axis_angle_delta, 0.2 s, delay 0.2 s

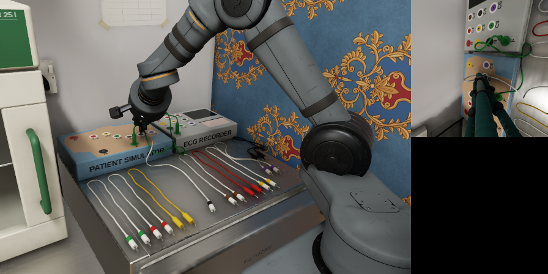R 736 11 94, 70 -19 -68, -56 -74 -37, 13. Camera -55 392 451, 72 -56 -41, -60 -80 5

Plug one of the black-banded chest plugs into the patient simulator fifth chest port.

position: 0.0 0.0 -0.6; rotation: 0.55 0.75 0.36 0.2; gripper: 0.0
